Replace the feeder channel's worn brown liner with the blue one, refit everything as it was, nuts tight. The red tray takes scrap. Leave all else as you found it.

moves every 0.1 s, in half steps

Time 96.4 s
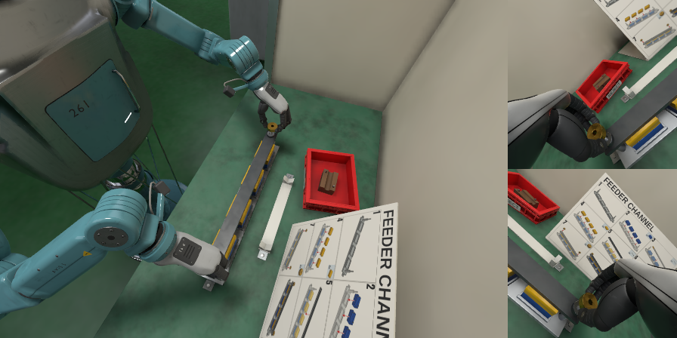C556 R478629275500600500594500465024t515528624i521567625m504567625e393611261 L516629377500600499407500535024t515471624i521433625m504432625e464607448

R498504504 L496504500
R498506504 L496506500
R499510502 L498508499
R500512500 L500510500
R500512500 L500512500
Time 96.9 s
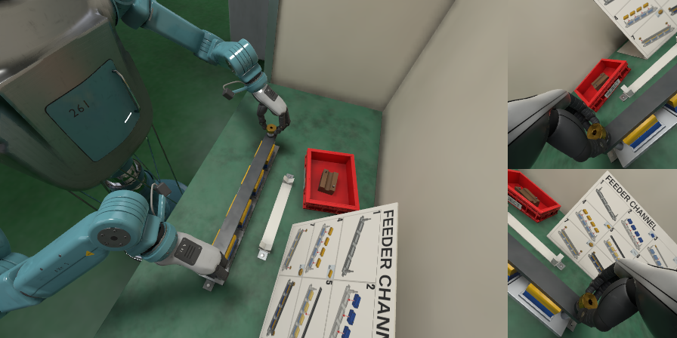C556 R478631276500600500594500465024t515528624i521567625m504567625e392612261 L516631377500600499406500535024t515471624i521433625m504432625e463608448

R500512500 L500512500
hold
hold
R500502500499544502500 L499502502500542500500
R500502500499584502500 L499502502500582500500
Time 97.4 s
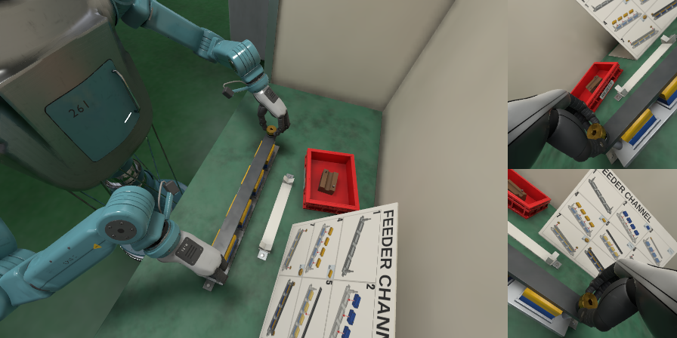C556 R478632276500600500585500447024t515528624i521567625m504567625e393613264 L516632377500600500415500553024t516471624i521432625m504432625e463607450

R499502502500590500500 L499500502500588500500
R497502501500578500500 L500500500500576500500
R498500499500568500500t502514496i500490497e547516564 L498500499500568500500t500486496i499510497
R497502501499542502500t500506499i500496499m500498499e530520558 L499500497497542501500t500494498i500504499m500502499
R496502500499508502500t499500500i499500500m500501500 L499500497497508501500t501500500i500499500m500499500
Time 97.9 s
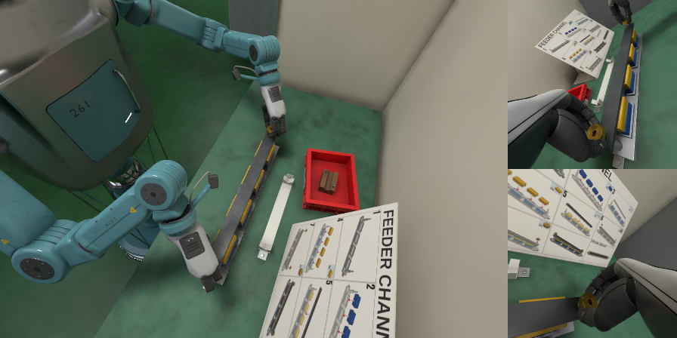C556 R478632276500600500544500410025t515529624i521568625m504569625e405618279 L516632377499600499456500590025t515472624i521433625m503432625e465601455

R496502500499464502500t500499500i499501500m500501500 L498502499500462500500t501500500i500498500m500498500
R498502499499426502500t500498500i500501500m500501500 L498502499502424501500t501500500i500497500m500497500
R498502499500404500500t499498500i500501500m500502500 L498500499502404501500t500501500i500497500m500497500
R500500500501402498500t499495500i500503500m500504500 L503498499501402498500t500505500i500495500m500496500
R513498495503432499500t500489500i500510500m500510500 L519498498501432498500t500512500i500489500m500491500
